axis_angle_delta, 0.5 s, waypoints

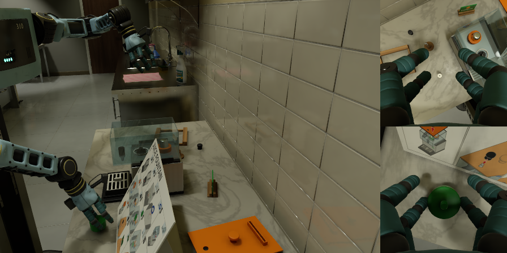R 402 -153 809, 32 25 -91, 61 -79 0, 61, tips 19 -39 131, 19 39 131, -19 31 134, -19 -30 134. L 469 284 1210, 46 -8 -88, -15 -99 0, 37, tips 19 27 131, 19 -27 131, -19 -26 131, -19 26 131. Base. Camera 782 -868 1423, -11 92 -38, 99 12 -1

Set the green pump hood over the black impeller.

right position: 2.3 4.1 16.7; rotation: 0.01 -0.06 1.00 3.2; gripper: 6.2; thumb: 0.0 0.0 0.0; index: 0.0 0.0 0.0; middle: 0.0 -1.4 -0.2; ring: 0.0 1.4 -0.3
left position: -4.6 14.1 0.2; rotation: 0.02 0.01 1.00 14.4; gripper: 3.7; thumb: 0.0 0.1 0.0; index: 0.0 0.0 0.0; middle: 0.0 -0.1 0.0; ring: 0.0 0.1 0.1
base: 0.0 0.0 0.0
